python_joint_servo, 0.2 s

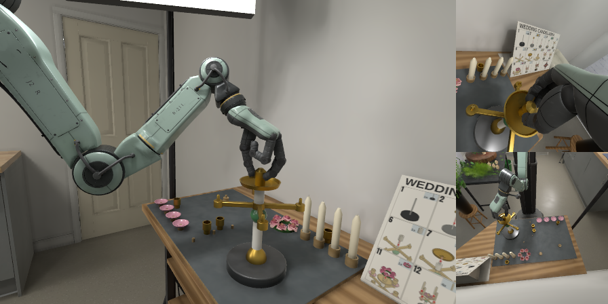R joints 15 22 115 -24 -106 28, 598 -208 1127, 0 1 -100, 55 -84 -1, 22, tips 20 36 148, 30 78 149, 8 77 149, -13 49 70. Torso joints 783. Base. Camera 211 -643 1277, 55 82 -18, 83 -55 3
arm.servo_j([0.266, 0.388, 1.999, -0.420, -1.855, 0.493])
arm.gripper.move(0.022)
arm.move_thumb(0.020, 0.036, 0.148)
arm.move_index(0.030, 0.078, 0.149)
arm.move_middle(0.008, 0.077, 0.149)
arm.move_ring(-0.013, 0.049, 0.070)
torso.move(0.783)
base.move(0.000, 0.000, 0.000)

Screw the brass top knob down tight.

arm.servo_j([0.208, 0.428, 1.928, -0.595, -1.931, 0.714])
arm.gripper.move(0.008)
arm.move_thumb(0.020, 0.040, 0.148)
arm.move_index(0.030, 0.077, 0.149)
arm.move_middle(0.008, 0.075, 0.149)
arm.move_ring(-0.013, 0.050, 0.070)
